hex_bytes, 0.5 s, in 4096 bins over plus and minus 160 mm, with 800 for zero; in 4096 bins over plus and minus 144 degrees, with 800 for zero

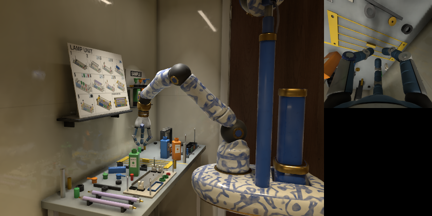R -111 308 1380, -7 99 8, -88 -10 47, 23, tips 0 -20 147, 17 10 147, -17 10 146. Base. Camera 430, 0 8 100, 100 0 0

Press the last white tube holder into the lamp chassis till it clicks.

386C45A2179A8238D0D75800800800800800800800800800800800800
